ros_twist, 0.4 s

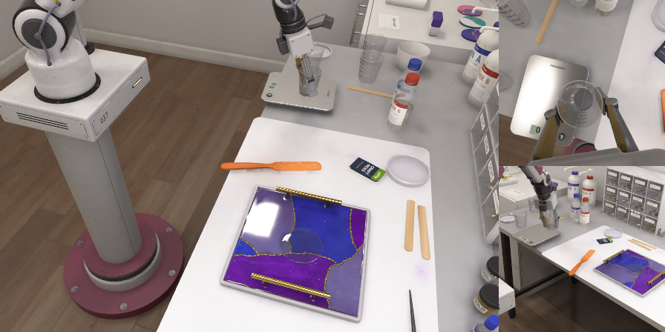R 620 256 92, 31 9 -95, 48 -87 7, 56. Camera 737 -727 721, -20 69 -70, 96 30 2

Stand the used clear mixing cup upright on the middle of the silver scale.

twist: {linear: {x: -0.025, y: 0.140, z: -0.065}, angular: {x: 0.12, y: 0.02, z: 0.04}}
gripper: {position: 0.051}
